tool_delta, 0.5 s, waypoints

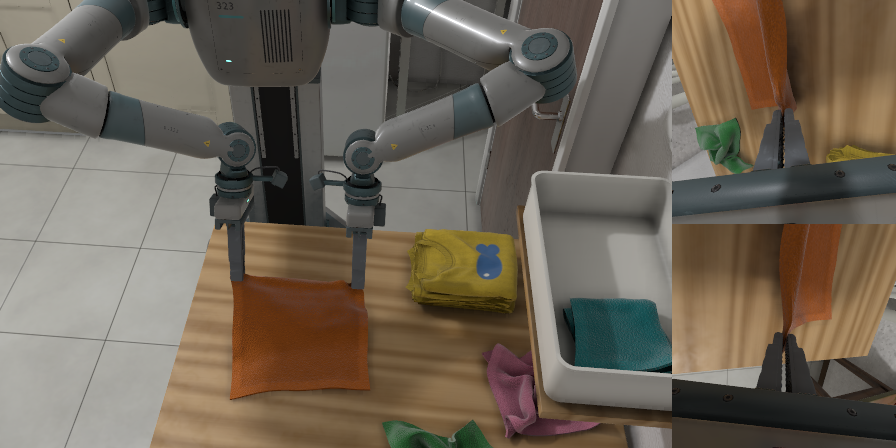R -201 1047 835, -3 91 -41, -8 -41 -91, 5. L 33 1050 816, -4 91 -41, 8 42 91, 3. Base. Camera 1184, -1 74 68, 100 1 0

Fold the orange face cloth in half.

R498437507494500500502 L503562507507500500498 B500500500
